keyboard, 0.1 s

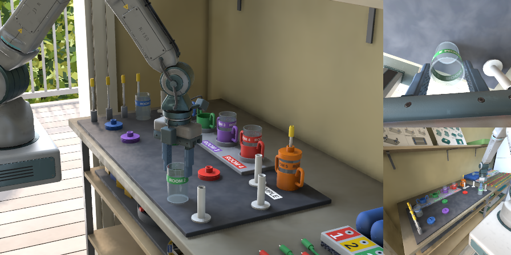R -31 561 1324, 0 100 0, 79 0 -61, 52. Base. Camera 656, 0 33 95, 100 0 0

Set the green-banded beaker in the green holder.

> r7 w2 x2
